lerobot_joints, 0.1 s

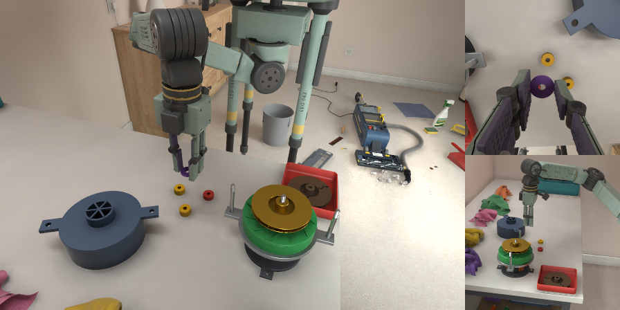R joints 55 110 -76 95 -69 102 -134, 720 -34 141, 0 0 -100, -3 -100 0, 27. Torso joints 514. Base. Camera 1104 176 489, -77 -23 -59, -32 95 4
{"j1.pos": 55.0, "j2.pos": 109.9, "j3.pos": -76.0, "j4.pos": 94.8, "j5.pos": -68.6, "j6.pos": 101.5, "j7.pos": -133.7, "grip.pos": 23, "t1.pos": 513.8, "forward.pos": 0.0, "left.pos": 0.0, "turn_left.pos": 0.0}

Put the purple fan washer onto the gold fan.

{"j1.pos": 46.0, "j2.pos": 112.9, "j3.pos": -75.8, "j4.pos": 90.7, "j5.pos": -66.2, "j6.pos": 102.7, "j7.pos": -127.9, "grip.pos": 18, "t1.pos": 513.8, "forward.pos": 0.1, "left.pos": 0.0, "turn_left.pos": 0.0}
